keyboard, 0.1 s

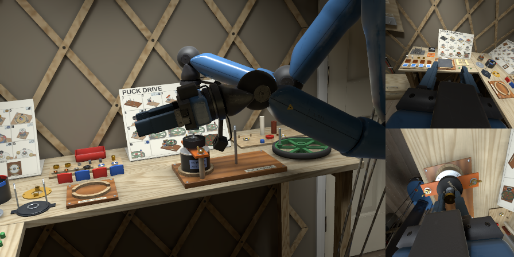R -22 350 1343, 0 100 0, -24 0 97, 27. L -105 187 750, -97 20 -10, -10 0 100, 56. Base. Camera 531, -2 26 97, 100 7 0

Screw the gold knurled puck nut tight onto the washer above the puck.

R> x26
